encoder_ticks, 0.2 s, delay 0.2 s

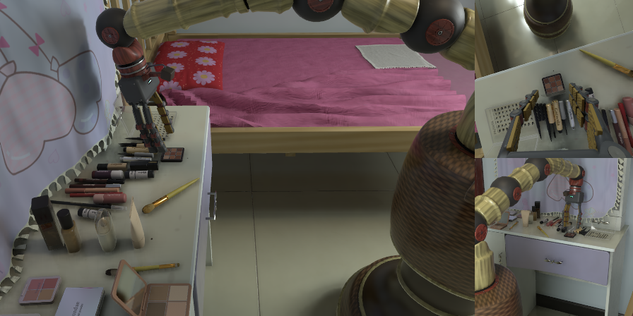R joints -39 69 -4 41 -2 86 9, 639 489 61, -16 -17 -97, -52 85 -6, 69. Torso joints 102. Camera -75 952 607, 56 -57 -59, -72 -70 0
1601,2838,2002,2518,2029,3030,2148,69,102

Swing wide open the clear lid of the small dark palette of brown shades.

1605,2658,2083,2742,2041,2762,2144,69,102
